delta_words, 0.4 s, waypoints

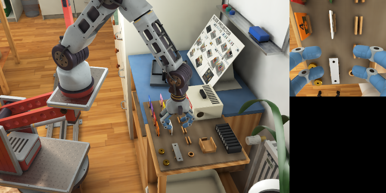R 124 833 886, 0 100 1, 99 -1 14, 46, tips 18 -31 130, 18 31 130, -18 31 130, -18 -31 130. Base. Camera 924, -1 61 79, 100 1 0

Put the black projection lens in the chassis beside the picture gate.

R left 2 down 30 near 73 tipnear 1 ccw 2t500500500i500500500m500500500r500500500 B500500500
